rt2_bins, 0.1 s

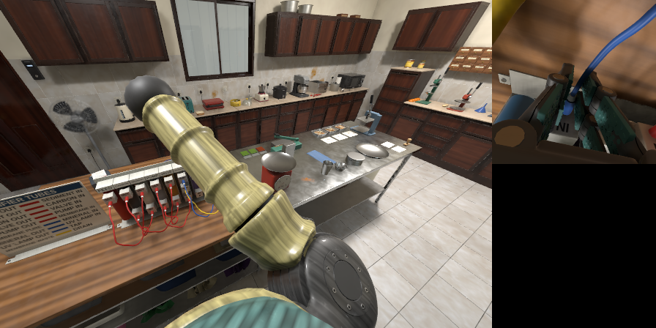R 686 -511 76, 29 -15 -94, 45 89 0, 13. Base. Head -54 36. Camera 101 -70 844, 48 -65 -59, -81 -59 0

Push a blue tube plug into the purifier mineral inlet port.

0 130 127 128 128 128 128 254 128 128 128 128 128
